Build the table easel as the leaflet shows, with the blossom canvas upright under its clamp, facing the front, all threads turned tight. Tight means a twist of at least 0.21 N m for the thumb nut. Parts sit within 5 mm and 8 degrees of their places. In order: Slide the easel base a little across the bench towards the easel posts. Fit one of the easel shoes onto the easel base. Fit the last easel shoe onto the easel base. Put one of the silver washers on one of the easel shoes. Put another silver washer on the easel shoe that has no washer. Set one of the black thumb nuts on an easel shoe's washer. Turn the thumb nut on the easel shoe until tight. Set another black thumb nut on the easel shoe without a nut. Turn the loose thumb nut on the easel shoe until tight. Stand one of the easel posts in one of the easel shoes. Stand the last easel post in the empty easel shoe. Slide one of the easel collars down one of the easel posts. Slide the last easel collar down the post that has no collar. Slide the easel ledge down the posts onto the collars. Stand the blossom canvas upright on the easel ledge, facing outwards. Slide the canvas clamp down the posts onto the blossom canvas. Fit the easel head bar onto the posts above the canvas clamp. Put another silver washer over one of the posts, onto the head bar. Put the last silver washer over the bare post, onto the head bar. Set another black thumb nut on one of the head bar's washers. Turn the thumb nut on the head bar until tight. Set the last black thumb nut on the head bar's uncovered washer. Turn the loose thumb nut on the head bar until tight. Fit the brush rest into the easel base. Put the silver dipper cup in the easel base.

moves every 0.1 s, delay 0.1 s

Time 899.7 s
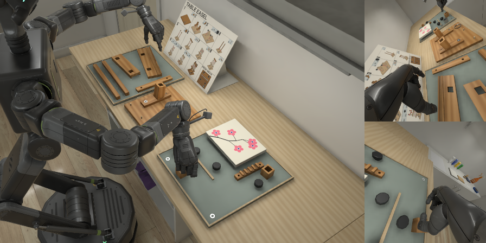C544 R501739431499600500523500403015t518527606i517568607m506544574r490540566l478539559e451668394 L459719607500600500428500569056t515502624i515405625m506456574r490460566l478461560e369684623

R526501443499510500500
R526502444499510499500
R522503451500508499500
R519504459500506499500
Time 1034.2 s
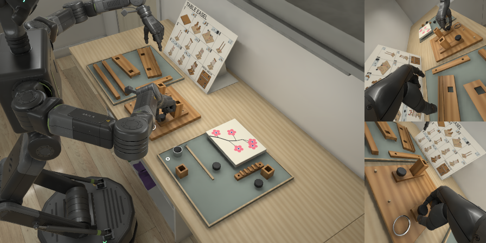C544 R473740505501600498546501589019t517523624i515569625m506545570r490541563l479540556e458670408 L459719607500600500428500569056t515502624i515405625m506456574r490460566l478461560e369684623

Rt489500500i510501500
Rt483505500i516496500
Rt483508500i515492500
Rt490509500i508491500
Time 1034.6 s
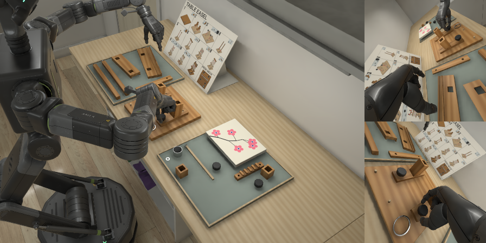C544 R473740505501600498546501589018t503524625i528569625m506545570r490541563l479540556e458670408 L459719607500600500428500569056t515502624i515405625m506456574r490460566l478461560e369684623

Rt500510499i500491499
Rt507511499i495490498
Rt509510499i494490498
Rt509505500i495493498
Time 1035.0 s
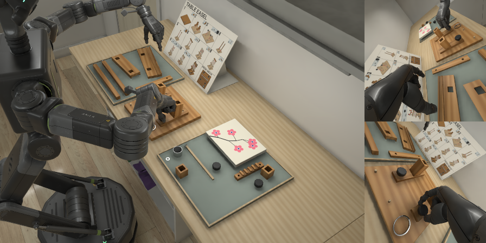C544 R473740505501600498546501589005t499533624i532560625m506545570r490541563l479540556e458670408 L459719607500600500428500569056t515502624i515405625m506456574r490460566l478461560e369684623

Rt509504500i494494498
Rt510504499i493494497
Rt510504498i493495497
Rt511505498i492494497
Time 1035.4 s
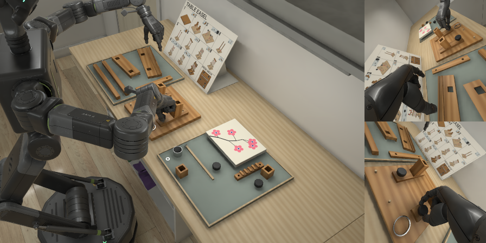C544 R473740505501600498546501589008t503531624i528562625m506545570r490541563l479540556e458670408 L459719607500600500428500569056t515502624i515405625m506456574r490460566l478461560e369684623

Rt512506498i492493497
Rt511507498i492492497
Rt510509497i494491497
Rt508510497
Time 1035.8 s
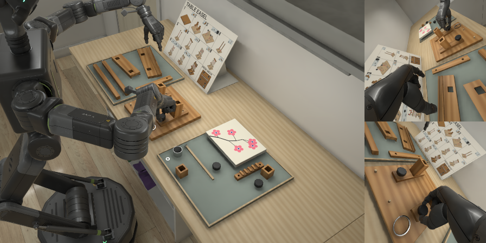C544 R473740505501600498546501589015t513527624i518567625m506545570r490541563l479540556e458670408 L459719607500600500428500569056t515502624i515405625m506456574r490460566l478461560e369684623

Rt503498500i498502500
Rt502495500i499505500
Rt499496500i500504500
Rt493498500i507502500
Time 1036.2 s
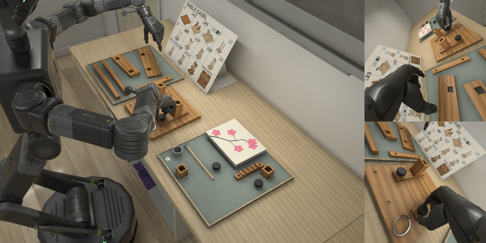C544 R473740505501600498546501589020t517523624i515570625m506545570r490541563l479540556e458670408 L459719607500600500428500569056t515502624i515405625m506456574r490460566l478461560e369684623

Rt485503500i514497500
Rt482507500i517493500
Rt487509500i511491500
Rt496509499i503491499
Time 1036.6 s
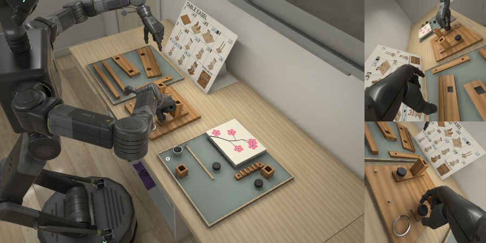C544 R473740505501600498546501589015t500526625i531567625m506545570r490541563l479540556e458670408 L459719607500600500428500569056t515502624i515405625m506456574r490460566l478461560e369684623

Rt505510499i497490498
Rt508510499i494490497
Rt508505500i494493498
Rt508504500
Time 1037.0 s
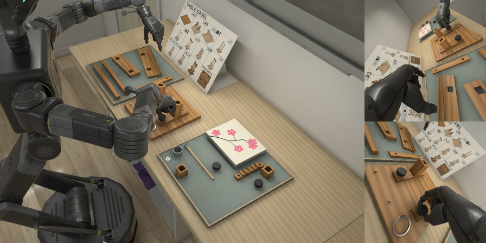C544 R473740505501600498546501589004t500534624i532560625m506545570r490541563l479540556e458670408 L459719607500600500428500569056t515502624i515405625m506456574r490460566l478461560e369684623

Rt509504500i494494498
Rt510504499i493494498
Rt511504498i492495497
Rt512506498i492494497
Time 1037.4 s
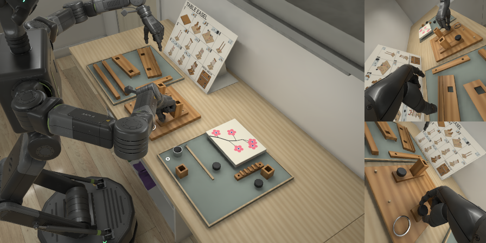C544 R473740505501600498546501589010t504530624i527563626m506545570r490541563l479540556e458670408 L459719607500600500428500569056t515502624i515405625m506456574r490460566l478461560e369684623

Rt512507498i492493497
Rt511509498i494491498
Rt509510497
R499499499t504499500i497500500
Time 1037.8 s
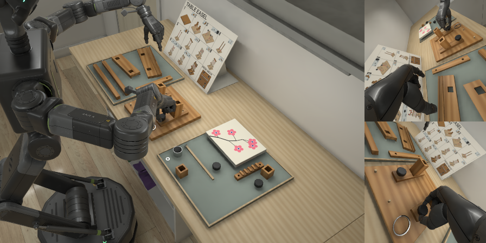C544 R473740505501600498546501589015t514526625i517567625m506545570r490541563l479540556e458670408 L459719607500600500428500569056t515502624i515405625m506456574r490460566l478461560e369684623

Rt503496499i498503499
Rt502496500i499504500
Rt497497500i504503500
Rt488501500i511500500
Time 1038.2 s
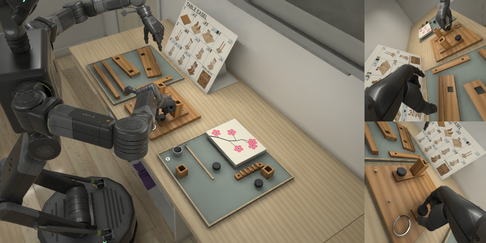C544 R473740505501600498546501589021t517522624i515570625m506545570r490541563l479540556e458670408 L459719607500600500428500569056t515502624i515405625m506456574r490460566l478461560e369684623

Rt482506500i516495500
Rt483509500i514492500
Rt492509500i507491500
Rt502510499i499490498
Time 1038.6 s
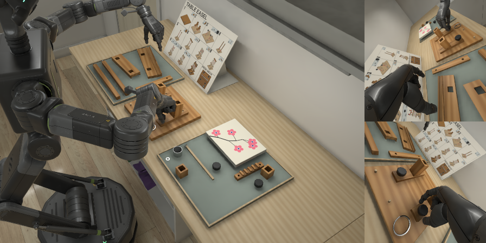C544 R473740505501600498546501589013t497528625i533565626m506545570r490541563l479540556e458670408 L459719607500600500428500569056t515502624i515405625m506456574r490460566l478461560e369684623

Rt508511499i494490497
Rt509507500i494492498
Rt508504500
Rt509504500i494494498
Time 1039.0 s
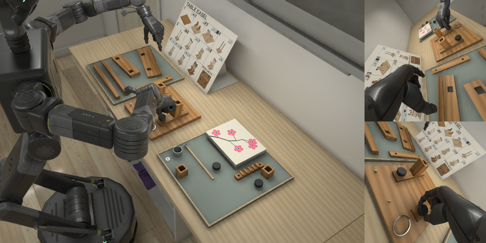C544 R473740505501600498546501589005t500533624i531560625m506545570r490541563l479540556e458670408 L459719607500600500428500569056t515502624i515405625m506456574r490460566l478461560e369684623

Rt510504499i494494497
Rt511505498i492494497
Rt512506498i492494497
Rt513507498i492493497
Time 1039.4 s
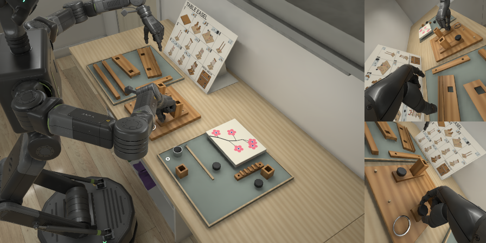C544 R473740505501600498546501589012t505528624i526564625m506545570r490541563l479540556e458670408 L459719607500600500428500569056t515502624i515405625m506456574r490460566l478461560e369684623

Rt512509497i493492497
Rt510510497i495491497
Rt505500500i496500500
Rt503498500i498502500
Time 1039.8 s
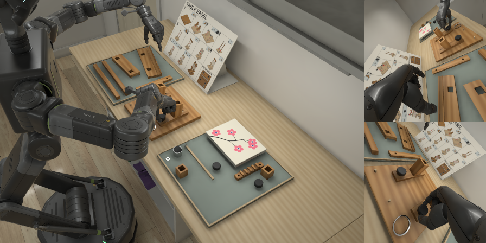C544 R473741505501600498546501589016t516526624i516567625m506545570r490541563l479540556e458670408 L460719607500600500428500569056t515502624i515405625m506456574r490460566l478461560e369684623

Rt502496500i499504500
R499499499t499497500i501503500
Rt491499500i508501500
Rt484503500i515496500
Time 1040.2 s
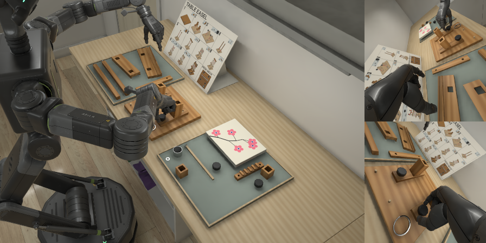C544 R473740505501600498546501589021t516522624i516571625m506545570r490541563l479540556e458670408 L459719607500600500428500569056t515502624i515405625m506456574r490460566l478461560e369684623

Rt483508500i517492500
Rt489509500i510492500
Rt498510499i502491499
Rt505510499i495490498
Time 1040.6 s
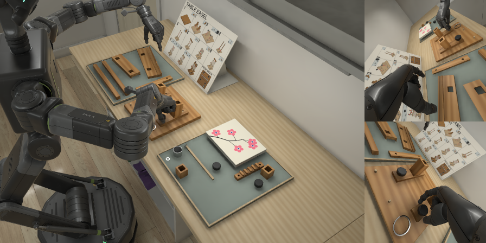C544 R473740505501600498546501589010t498529625i534563625m506545570r490541563l479540556e458670408 L459719607500600500428500569056t515502624i515405625m506456574r490460566l478461560e369684623

Rt508510499i493490497
Rt509506500i495493498
Rt509505500i494493498
Rt510505499i494494497
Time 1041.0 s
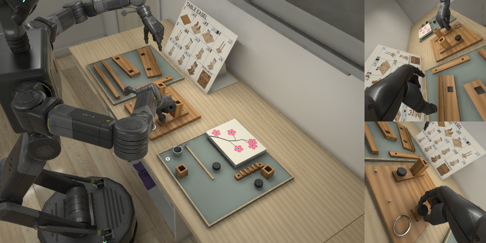C544 R473740505501600498546501589006t500532624i531560625m506545570r490541563l479540556e458670408 L459719607500600500428500569056t515502624i515405625m506456574r490460566l478461560e369684623

Rt511505499i492494497
Rt513506498i492494497
Rt513507498i492493497
Rt512508497i492492497
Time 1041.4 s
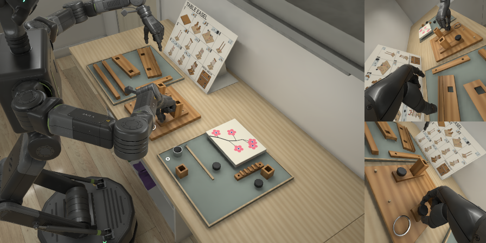C544 R473741505501600498546501589013t507527624i524565625m506545570r490541563l479540556e458670408 L459719607500600500428500569056t515502624i515405625m506456574r490460566l478461560e369684623

Rt511509497i494491497
Rt509510497
Rt504499500i498501500
Rt502496500i498504500
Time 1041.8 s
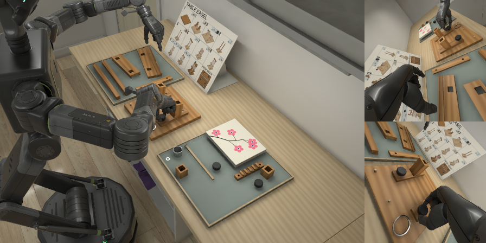C544 R473741505501600498546501589016t516525624i516567625m506545570r490541563l479540556e458670408 L460719607500600500428500569056t515502624i515405625m506456574r490460566l478461560e369684623

Rt501496500i499504500
Rt495498500i505503500
Rt487502500i513499500
Rt482506500i517494500
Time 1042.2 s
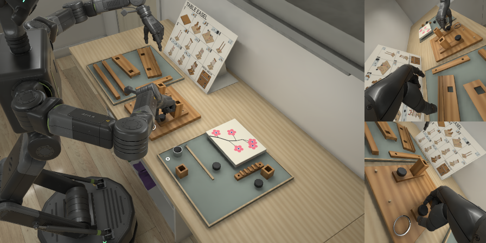C544 R473740505501600498546501589022t514522624i518571625m506545570r490541563l479540556e458670408 L459719607500600500428500569056t515502624i515405625m506456574r490460566l478461560e369684623

Rt484508500i513492500
Rt494509500i505491500
Rt503510499i497490498
Rt509511499i494489497
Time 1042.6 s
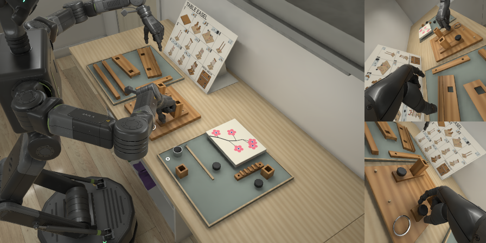C544 R473740505501600498546501589010t497529625i534563625m506545570r490541563l479540556e458670408 L459719607500600500428500569056t515502624i515405625m506456574r490460566l478461560e369684623

Rt509506500
Ri495493498
Rt509503500i494494498
Rt510503499i493495498
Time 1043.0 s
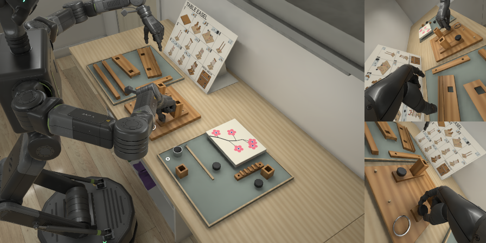C544 R473740505501600498546501589004t501534624i531560625m506545570r490541563l479540556e458670408 L459719607500600500428500569056t515502624i515405625m506456574r490460566l478461560e369684623

Rt511503498i492495497
Rt512505498i491494497
Rt512507498i492493497
Rt511508498i493492498
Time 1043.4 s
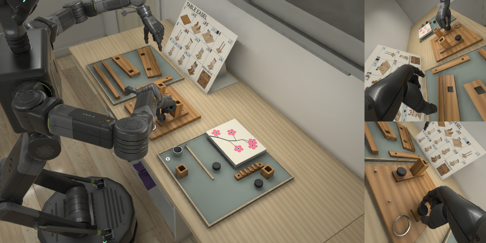C544 R473741505501600498546501589013t509528624i522566625m506545570r490541563l479540556e458670408 L459719607500600500428500569056t515502624i515405625m506456574r490460566l478461560e369684623

Rt509509497
R499499499t505499500i496500500
Rt503497500i498503500
Rt502496500i498504500
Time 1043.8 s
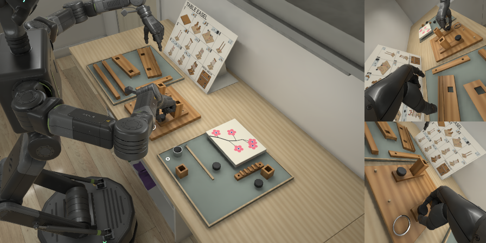C544 R473741505501600498546501589017t516525624i515568626m506545570r490541563l479540556e458670408 L459719607500600500428500569056t515502624i515405625m506456574r490460566l478461560e369684623

Rt498497499i503503499
Rt490499500i510500500
Rt483504500i516496500
Rt483508500i515492500
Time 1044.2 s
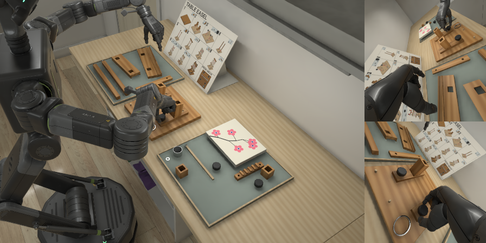C544 R473741505501600498546501589021t510522624i522571625m506545570r490541563l479540556e458670408 L459719607500600500428500569056t515502624i515405625m506456574r490460566l478461560e369684623

Rt490510500i508492500
Rt500510500i501491499
Rt507511499i495490498
Rt509510499i494490497
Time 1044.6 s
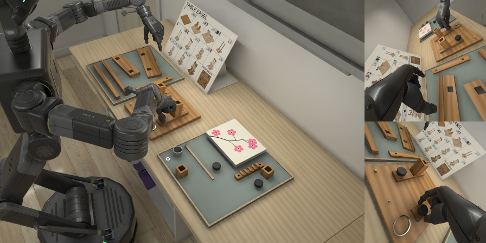C544 R473741505501600498546501589005t499533625i533561625m506545570r490541563l479540556e458670408 L459719607500600500428500569056t515502624i515405625m506456574r490460566l478461560e369684623

Rt508504500i495493498
Rt508503500i494494498
Rt509503499i493494497
Rt510503498i492495497
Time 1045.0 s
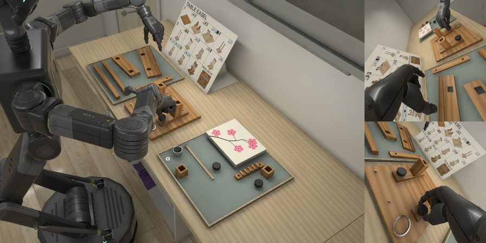C544 R473741505501600498546501589005t502533624i530561625m506545570r490541563l479540556e458670408 L459719607500600500428500569056t515502624i515405625m506456574r490460566l478461560e369684623

Rt511504498i492494497
Rt512505498i492493497
Rt512507498i493492497
Rt510508498i494491498
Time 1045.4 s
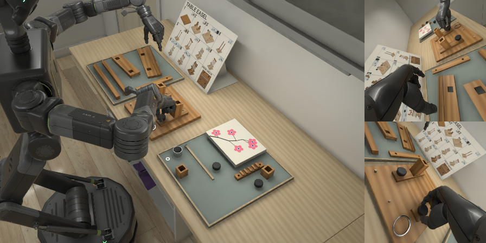C544 R473741505501600498546501589013t510527624i521566625m506545570r490541563l479540556e458670408 L459719607500600500428500569056t515502624i515405625m506456574r490460566l478461560e369684623

Rt508509498
Rt504498500i498502500
Rt502495500i499504500
Rt500495500i501504500
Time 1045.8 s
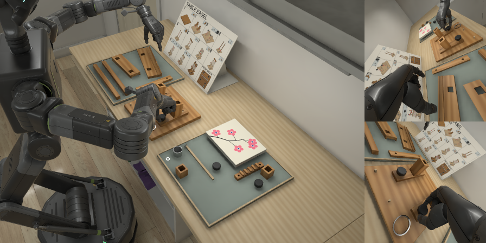C544 R473741505501600498546501589017t517525624i515568625m506545570r490541563l479540556e458670408 L459719607500600500428500569056t515502624i515405625m506456574r490460566l478461560e369684623

Rt493498500i507502500
Rt485502500i514497500
Rt482508500i517493500
Rt487509499i511492499
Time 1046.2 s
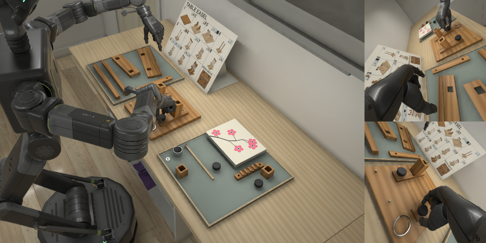C544 R473741505501600498546501589020t506523625i526569626m506545570r490541563l479540556e458670408 L459719607500600500428500569056t515502624i515405625m506456574r490460566l478461560e369684623

Rt496510500i503491499
Rt504510499i496490498
Rt508510499i494490498
Rt509506500
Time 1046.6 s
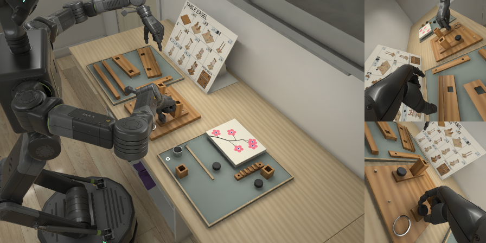C544 R473741505501600498546501589005t499533624i532560625m506545570r490541563l479540556e458670408 L459719607500600500428500569056t515502624i515405625m506456574r490460566l478461560e369684623

Ri495493498
Rt509505500
Rt507504499i494494497
Rt508504499
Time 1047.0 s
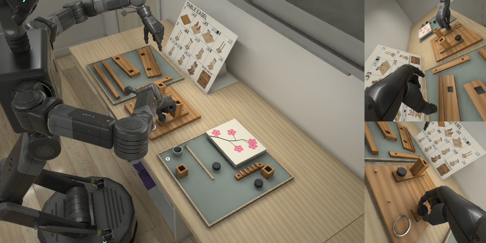C544 R473740505501600498546501589005t502533624i530561625m506545570r490541563l479540556e458670408 L459719607500600500428500569056t515502624i515405625m506456574r490460566l478461560e369684623

Rt510505499i494494498
Rt510505499i494494498
Ri494493497
Rt509507498i495493497
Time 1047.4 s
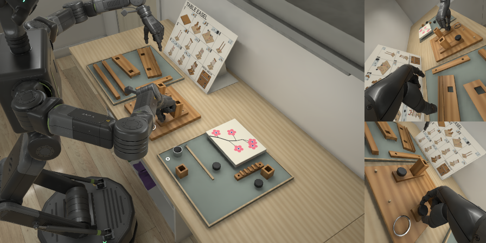C544 R473741505501600498545501589011t505529624i526564626m506545570r490541563l479540556e458670408 L459719607500600500428500569056t515502624i515405625m506456574r490460566l478461560e369684623

Rt502499500i499501500
Rt500496500i501503500
Rt500496500i502504500
R499499499t497498500i503502500
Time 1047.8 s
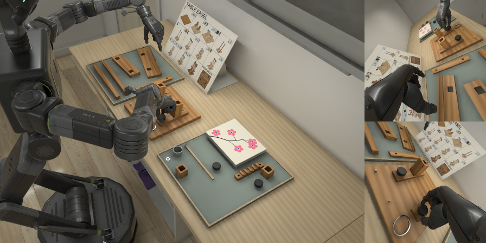C544 R473741505501600498546501589017t506525624i524568625m506545570r490541563l479540556e458670408 L459719607500600500428500569056t515502624i515405625m506456574r490460566l478461560e369684623

Rt494502500i506498500
Rt491505500i508495500
Rt493507500i507494500
Rt497507499i502494499
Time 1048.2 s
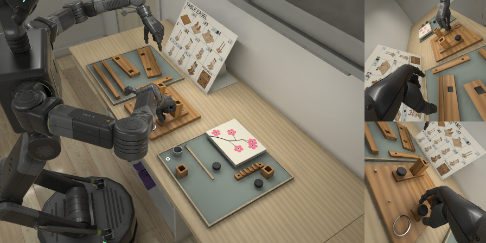C544 R473741505501600498546501589014t499526624i532566625m506545570r490541563l479540556e458670408 L459719607500600500428500569056t515502624i515405625m506456574r490460566l478461560e369684623

Rt504508500i497492499
Rt508510500i494490498
Rt509506500i494492498
hold
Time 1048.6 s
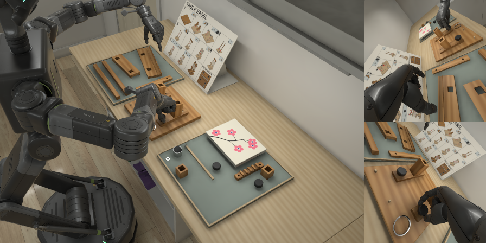C544 R473741505501600498546501589005t499533624i532560625m506545570r490541563l479540556e458670408 L459719607500600500428500569056t515502624i515405625m506456574r490460566l478461560e369684623

Rt508506500
Rt508506500i496493498
hold
Rt509506500i496494498
hold
Ri495494497
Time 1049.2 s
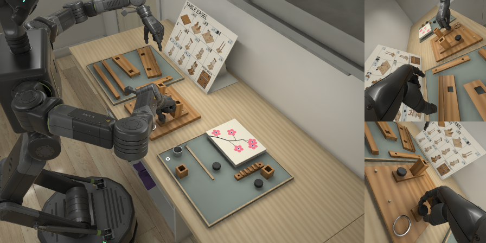C544 R473741505501600498546501589006t500532624i530560625m506545570r490541563l479540556e458670408 L459719607500600500428500569056t515502624i515405625m506456574r490460566l478461560e369684623

hold
Rt502499500i499500500
Rt500498500i502502500
Rt498496500i503503500
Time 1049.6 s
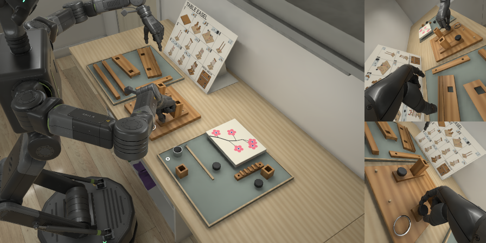C544 R473741505501600498545501589007t500531624i529562625m506545570r490541563l479540556e458670408 L459719607500600500428500569056t515502624i515405625m506456574r490460566l478461560e369684623

Ri503502500
Rt498499500i503501500
Rt498501500i503499500
Rt498502500i502498500
